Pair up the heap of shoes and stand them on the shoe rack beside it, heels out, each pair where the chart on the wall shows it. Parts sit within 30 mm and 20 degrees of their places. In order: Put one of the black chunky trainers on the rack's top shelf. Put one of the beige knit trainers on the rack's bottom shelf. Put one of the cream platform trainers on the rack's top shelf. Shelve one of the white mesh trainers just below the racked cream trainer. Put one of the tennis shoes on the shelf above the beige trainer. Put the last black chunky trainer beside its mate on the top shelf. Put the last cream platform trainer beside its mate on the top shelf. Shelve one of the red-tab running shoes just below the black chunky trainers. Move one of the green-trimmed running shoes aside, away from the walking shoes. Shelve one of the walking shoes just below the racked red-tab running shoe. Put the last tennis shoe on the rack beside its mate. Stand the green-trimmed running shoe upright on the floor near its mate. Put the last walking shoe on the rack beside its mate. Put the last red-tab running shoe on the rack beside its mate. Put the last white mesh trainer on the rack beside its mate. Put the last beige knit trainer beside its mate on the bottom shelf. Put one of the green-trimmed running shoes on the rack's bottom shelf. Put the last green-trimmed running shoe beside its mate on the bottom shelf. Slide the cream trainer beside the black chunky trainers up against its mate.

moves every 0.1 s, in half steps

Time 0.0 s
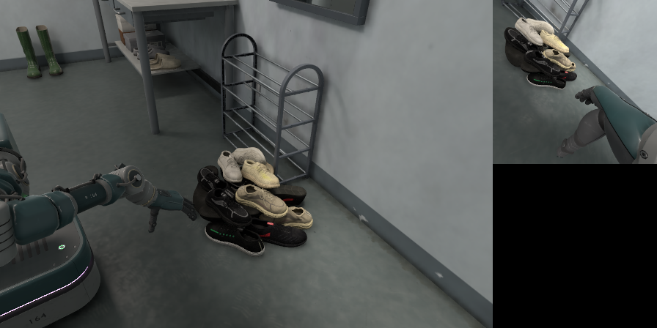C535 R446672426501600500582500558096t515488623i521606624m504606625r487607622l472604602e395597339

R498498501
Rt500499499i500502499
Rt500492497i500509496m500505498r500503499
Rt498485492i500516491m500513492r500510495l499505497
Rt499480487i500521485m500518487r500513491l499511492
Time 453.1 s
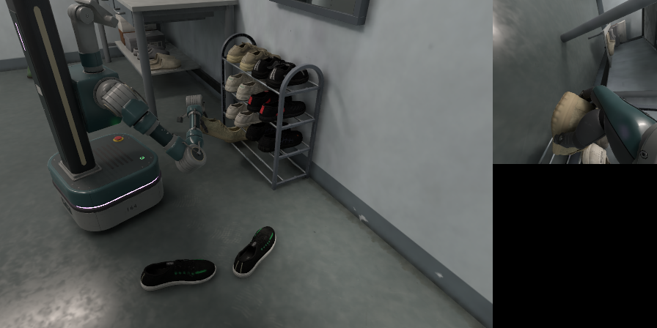C535 R449703633544587521446507584065t528502624i520585627m503580627r486577623l473575609e446686527

hold
hold
R500496500
hold
hold
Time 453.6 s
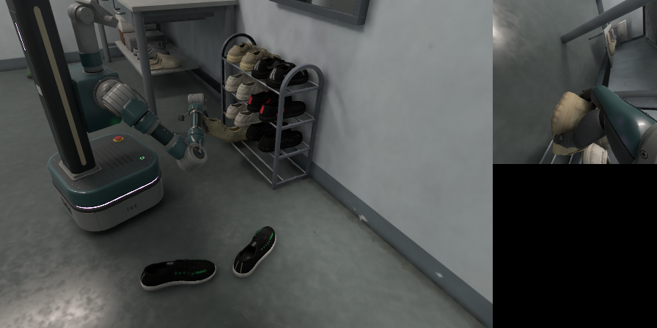C535 R449703633543588521446507584065t528502624i520585627m503580627r486577623l473575609e447685528

R520522512506500488500
R540546521511500478500
R540570521516500472500
R529580517520500468500e457538473
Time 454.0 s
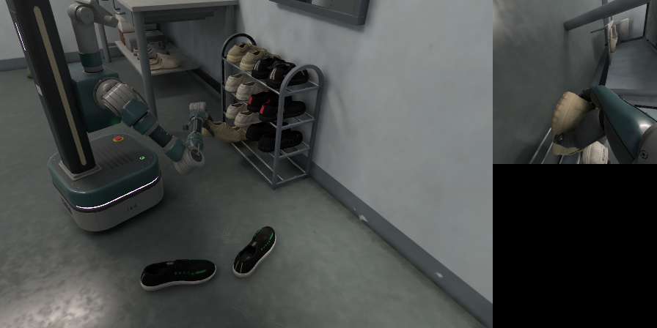C535 R457714637555579527447508585065t528502624i520585627m503580627r486577623l473575609e444688526

R524590514522500467500
R524592514521500465500
R528592516521500465500
R532590520521498465500
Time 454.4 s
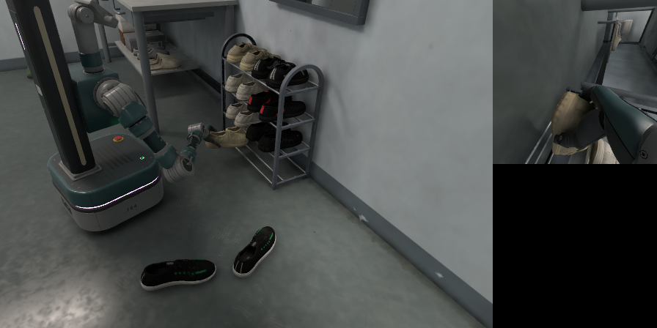C535 R464732640572559537449508586065t528502624i520585627m503580627r486577623l473575609e433696523

R543584524518498468500
R552572533514498473500
R563546539509498482500
R571522543505498491500
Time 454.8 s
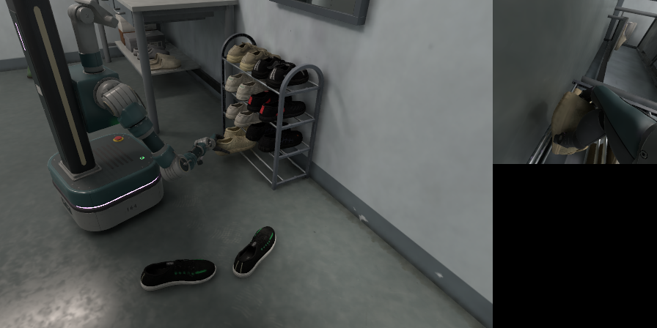C535 R477745648579544542450508586065t528502624i520585627m503580627r486577623l473575609e428700530

R571506543
R565502540
R557498536
R551498531
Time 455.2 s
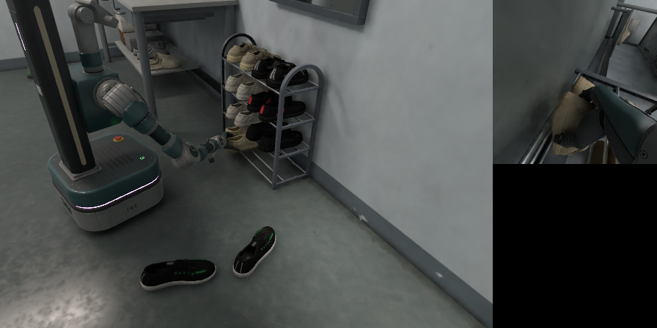C535 R490746656580543542450508586065t528502624i520585627m503580627r486577623l473575609e438693542

R543498524
R538500521
R523508512497500503500
R509514505497500505500
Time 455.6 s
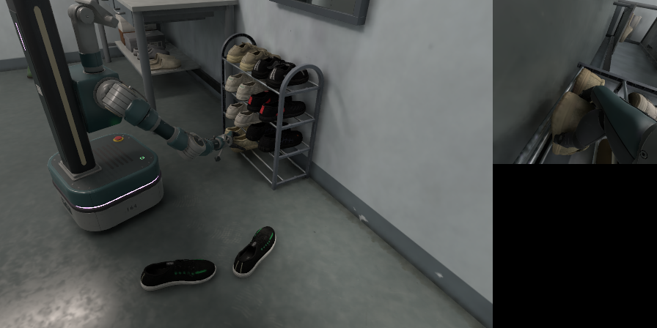C535 R497747659579545542450508586065t528502624i520585627m503580627r486577623l473575609e443687551

R503512500
R500502500498500501500
R497498500
hold
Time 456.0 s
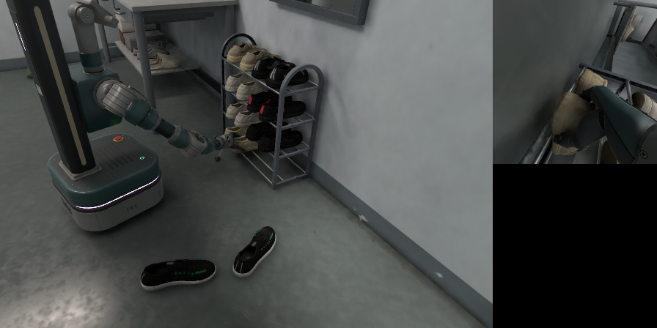C535 R497748659578547541450509586065t528502624i520585627m503580627r486577623l473575609e444685552

Rt491517501i500507500m500506500r500508500l500507500
Rt488489500i500511500m500517500r500518500l503505500
Rt489494501i500512499m500518500r500519499l503504500
Rt494491499i500510498m500517498r500519498l502503500
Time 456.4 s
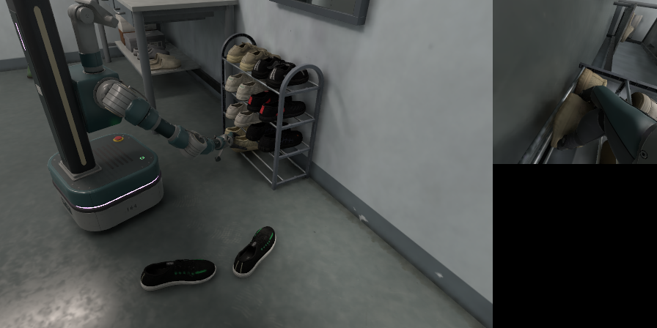C535 R497748659578547541450508586086t517496625i520597626m503598627r486596623l475581609e444685552

Rt496487495i500501499m500502499r500505499l500503500
Rt496491497i500497500m501494499r501496500l499503500
Rt496496499i501495501m501492500r501493500l499503500
R500500500i501497500m501495500r501495500l499503500
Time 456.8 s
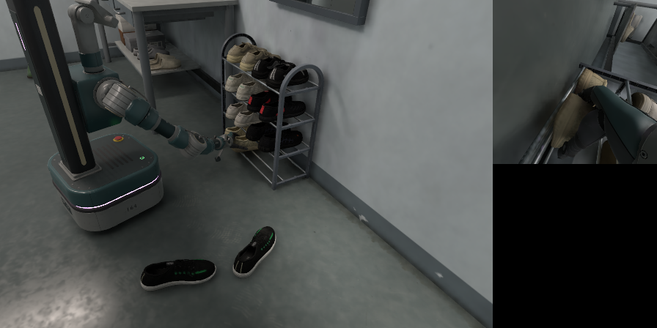C535 R497748659578547541450509586093t513487623i521595626m504595626r487595622l474585609e444685552

Rl500503500
Rl500503500
Rl499504500
Rl499505499
Rl499506498
R495498497t503502501i500508500m500510500r500510500l499510496
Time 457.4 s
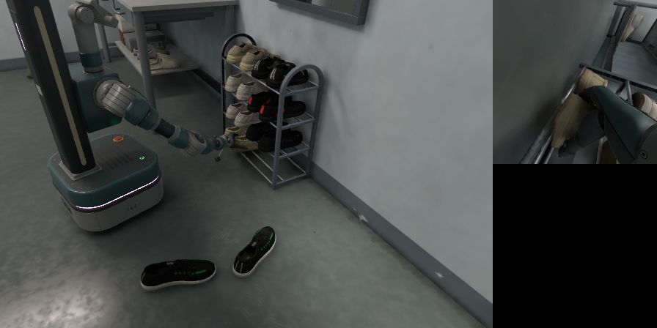C535 R497748659578547541450509586090t512489623i521594626m504593626r487594622l473593608e444685552

R473490486t503499500i500512499m500513500r500512500l499511495
R450482473r500510499
R436476462m500504499l500505497
R431472453500500500500l500502499
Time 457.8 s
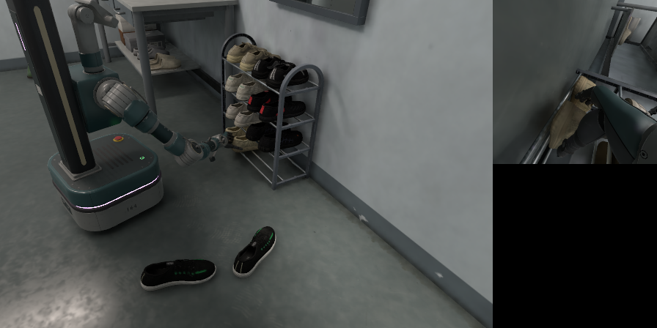C535 R488745654578547541450509586096t515488623i521604625m504606626r487606621l472604603e440691542

R437472432
R448472411501502502500e464524395
R468476390501508507500
R486480380501514514500
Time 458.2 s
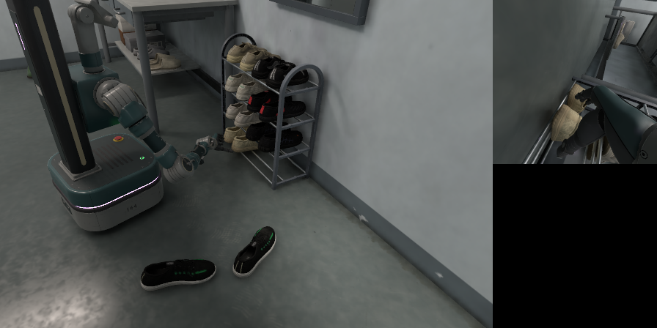C535 R477740640578548541450508586096t515488623i521604625m504606625r487606621l472605602e433696520

R499482375502522524500
R505486375502530534500
R509486374504538540500
R510488376505542545500
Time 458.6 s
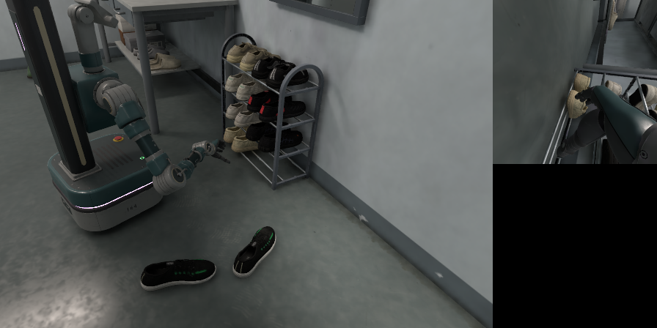C535 R476737610571565527468496595096t515488623i521604625m504606625r487606621l472605602e428692498

R512488377506544546500
R512488382508546545500
R515490385507548543500
R516492387507550543500
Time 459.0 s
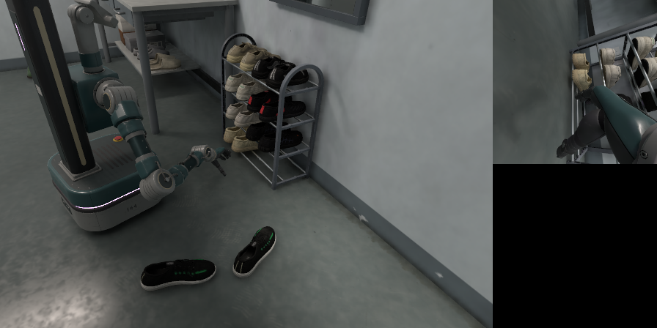C535 R477735585553584511502485599096t515488623i521604625m504606625r487606621l472605602e421684481

R515492388508550542500e459466440
R515492388511550540500e456466446
R516494387513552538500e454466450
R516494387512552537500e455466454
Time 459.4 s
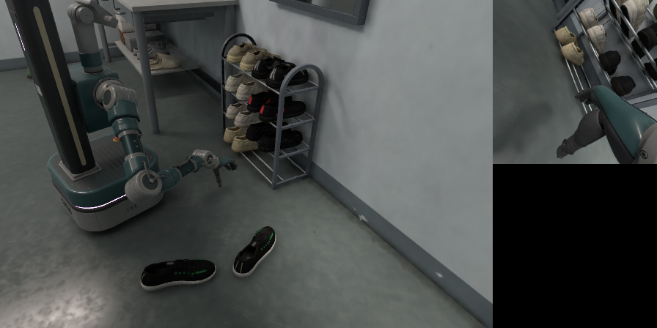C535 R479733562529596505540483590096t515488623i521604625m504606625r487606621l472605602e413676469

R516494387513554536500e450472461
R516494387515554534500e447476466
R517494384515556531500
R517494384515556529500
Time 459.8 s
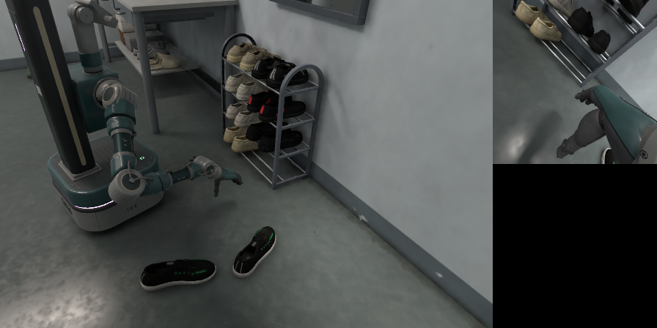C535 R481732539507599509574489566096t515488623i521604625m504606625r487606621l472605602e402671462

R517494381517556525500
R517494381519558521500
R517494378519558518500e435520506
R516496377521558516500e440530515
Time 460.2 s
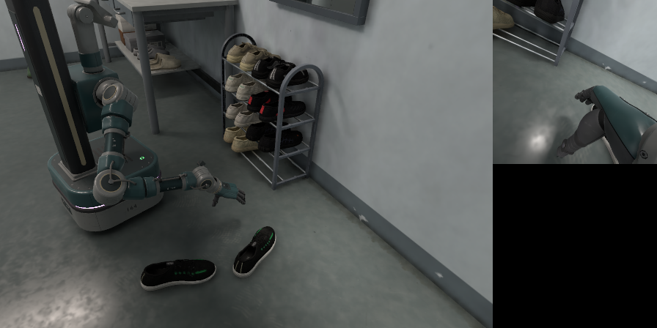C535 R485730515497597523595496530096t515488623i521604625m504606625r487606621l472605602e389670460

R517496375523556512500e452522513
R518496372522556508500
R519498371523554502500
R519498371524552498500
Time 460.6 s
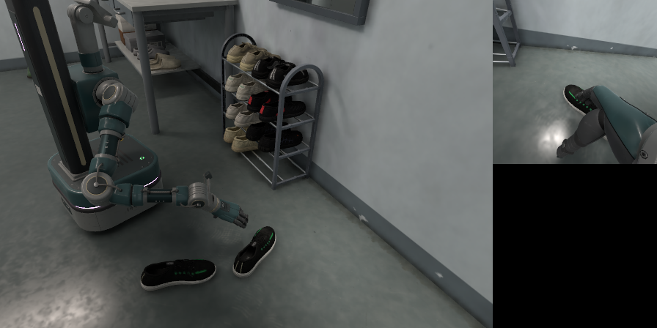C535 R489729488504591540599500489096t515488623i521604625m504606625r487606621l472605602e380674462

R521500373523548497500
R520502376522544492500
R521504380520538489500
R520510388518532491500
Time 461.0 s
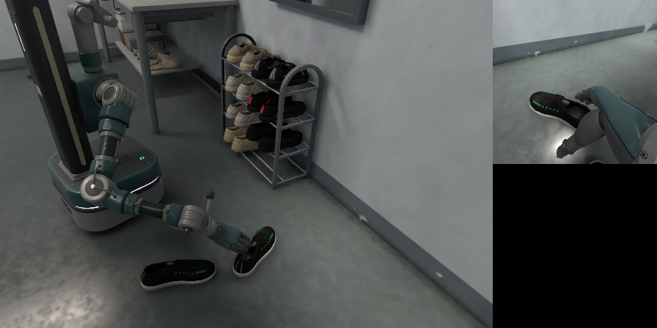C535 R494729462523583552591501459096t515488623i521604625m504606625r487606621l472605602e380678465

R523522407511522494500
R523532430505512496500
R515522462
hold
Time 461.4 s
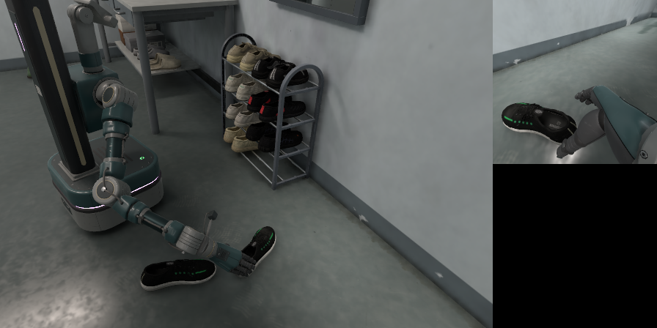C535 R499734446531578554586501449096t515488623i521604625m504606625r487606621l472605602e389681467

hold
hold
R502516506512500493500
R505534509524500486500
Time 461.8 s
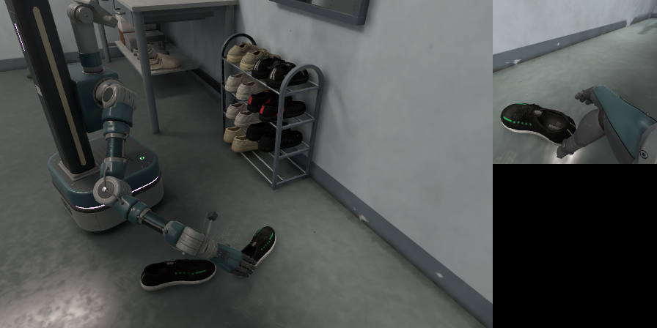C535 R499734447533576556586500449096t515488623i521604625m504606625r487606621l472605602e390682468

R507546515532500482500
R509544521529498482500
R510540522523498484500
R509534521520500486500
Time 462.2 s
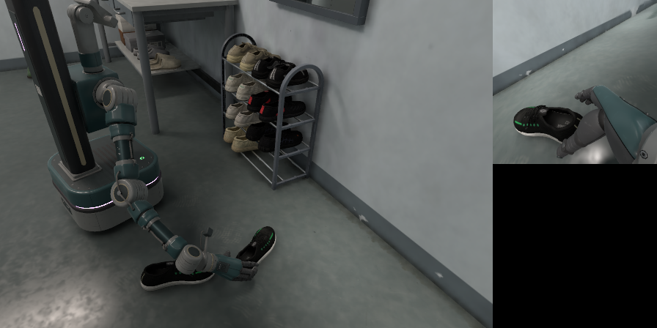C535 R501743450541559570587500450096t515488623i521604625m504606625r487606621l472605602e400689477

R509528521515500490500
R511522520511500494500
R511518520
R509516518
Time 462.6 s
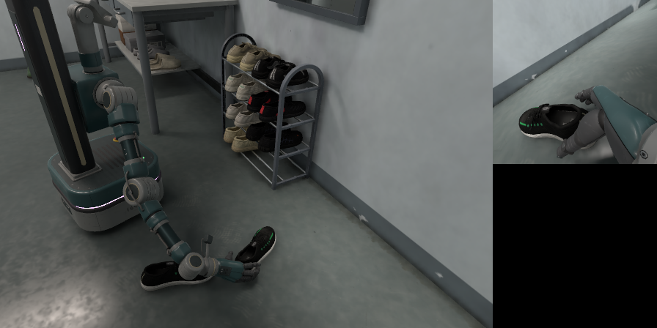C535 R504748454544550575587499450096t515488623i521604625m504606625r487606621l472605602e408690481

R508516519
R509516518
R511514520
R511512520
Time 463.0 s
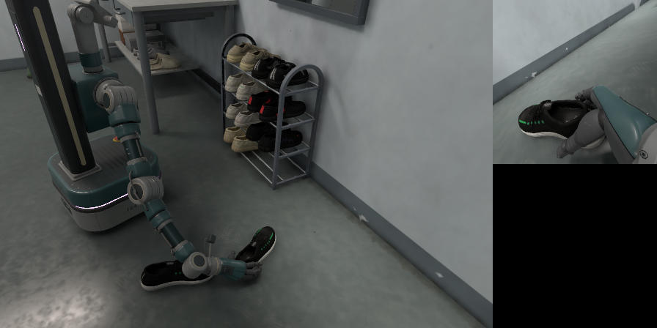C535 R505751457544550575586499450096t515488623i521604625m504606625r487606621l472605602e411690483

hold
R501502504
hold
hold
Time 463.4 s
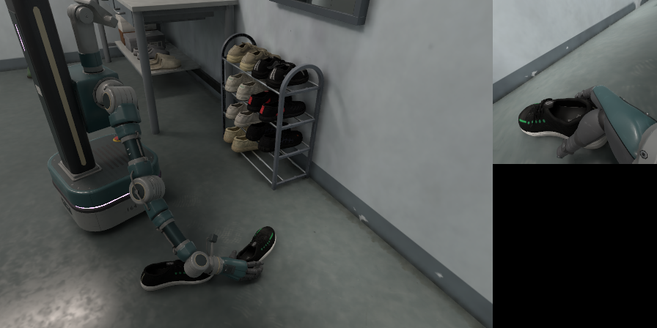C535 R507753459544551574586499450096t515488623i521604625m504606625r487606621l472605602e412691484

hold
hold
hold
R497496500
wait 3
Rt501506501m500492500r500493500l500495503
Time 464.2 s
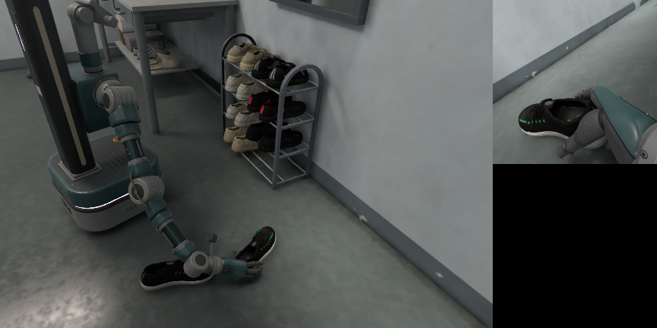C535 R506753459544551574586499450096t515488623i521604625m504606625r487606621l472605602e412691483

Rt503518502i501496501m500481501r500484503l500487506
Rt504530503i501481504m500482501r499481502l496484507
Rt504530500m500485501r499481501l497485505
Ri500492501m500485500r500482499l497483504
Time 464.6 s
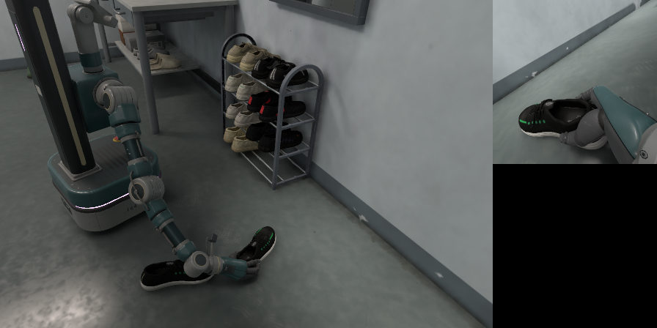C535 R507752459544551574586499450066t519507626i522588629m504589626r486588623l471590609e412691483

Rt503532495i500499500m500484499r501482498l497482503
Ri501501500m500482497r501482498l497482502
Rt497532496i501502500m501482496r502482497l498484501
Rt494531496i501501500r502482497
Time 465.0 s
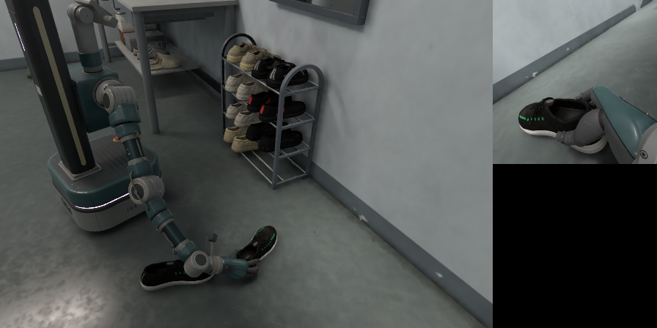C535 R507752459544551574587498450064t526507625i522588629m502585627r485582623l471579611e412691483

Rt490531496i500499500
Rt489531496m502484497r503484497l498489500
hold
R495502504
R495486504
